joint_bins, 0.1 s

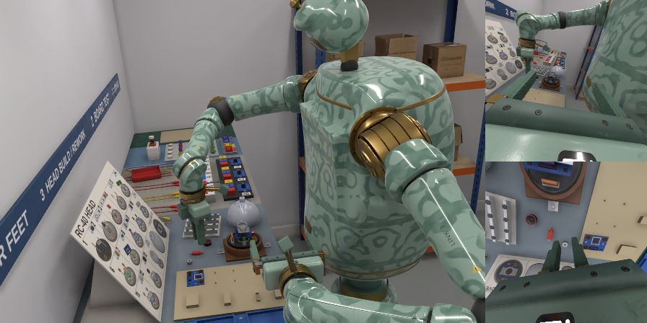R joints 81 33 -99 103 -133 93 24, 425 -130 80, -2 -1 -100, -37 93 0, 22. L joints -21 60 -10 129 158 -60 93, 243 144 208, 2 -100 -1, -100 -2 0, 110. Torso joints 376. Base. Camera 380 923 718, -8 -92 -37, -99 11 -7

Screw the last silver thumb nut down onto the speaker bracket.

125 123 124 115 131 120 105 52 128 128 128 128 128 128 128 255 128 128 128 128
